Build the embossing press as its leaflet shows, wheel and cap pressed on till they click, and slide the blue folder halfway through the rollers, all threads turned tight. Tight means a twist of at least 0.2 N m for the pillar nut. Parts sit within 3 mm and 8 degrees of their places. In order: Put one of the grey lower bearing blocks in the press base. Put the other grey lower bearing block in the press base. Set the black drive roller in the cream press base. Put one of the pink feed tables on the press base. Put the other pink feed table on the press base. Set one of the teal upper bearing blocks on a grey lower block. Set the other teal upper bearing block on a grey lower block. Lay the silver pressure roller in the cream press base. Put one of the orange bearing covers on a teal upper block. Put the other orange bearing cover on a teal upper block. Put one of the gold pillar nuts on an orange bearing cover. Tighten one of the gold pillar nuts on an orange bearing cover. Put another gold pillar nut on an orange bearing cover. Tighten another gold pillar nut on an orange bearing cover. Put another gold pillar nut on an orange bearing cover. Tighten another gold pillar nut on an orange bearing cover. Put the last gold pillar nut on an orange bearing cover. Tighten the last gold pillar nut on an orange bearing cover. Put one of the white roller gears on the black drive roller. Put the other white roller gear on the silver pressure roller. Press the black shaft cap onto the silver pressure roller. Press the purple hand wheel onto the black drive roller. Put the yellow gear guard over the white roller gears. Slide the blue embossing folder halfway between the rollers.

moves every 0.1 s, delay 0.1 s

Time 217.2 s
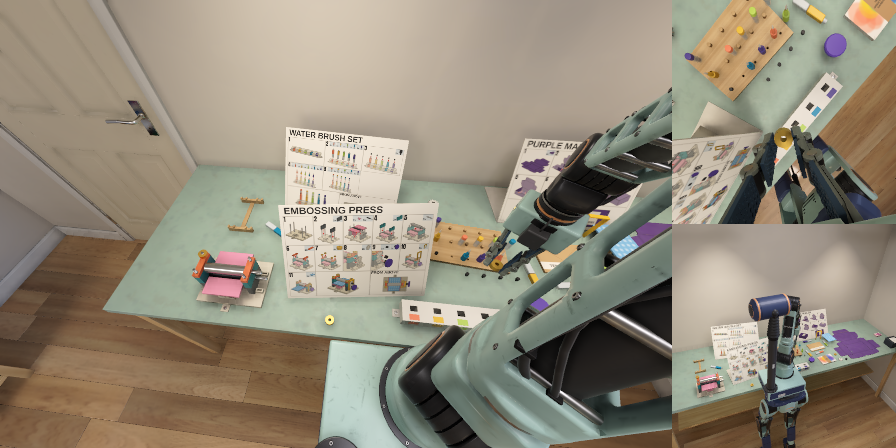C553 R590625319501600500578499437024e549499266 E506553

R454500524500467501500
R454500522501467501500
R453499520501467501500
R452499517500467501500
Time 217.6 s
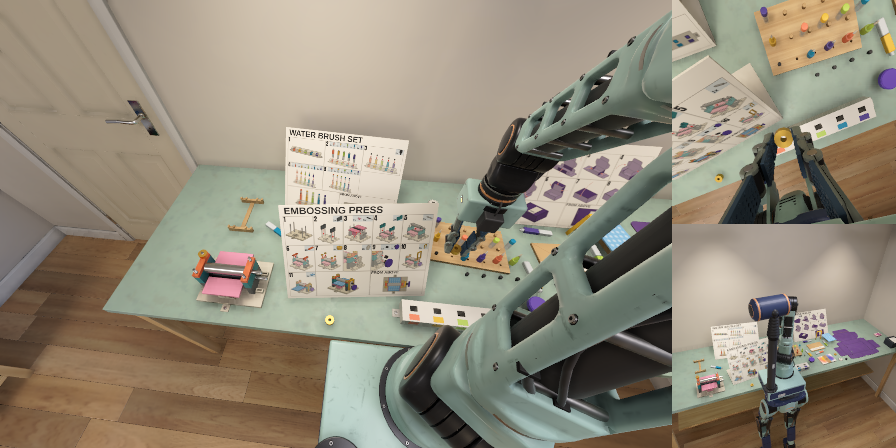C553 R567625330501600500599499489024e544498267 E506553

R452500514500467501500
R452500511500467501500
R451500508500467501500
R450500506500468501500
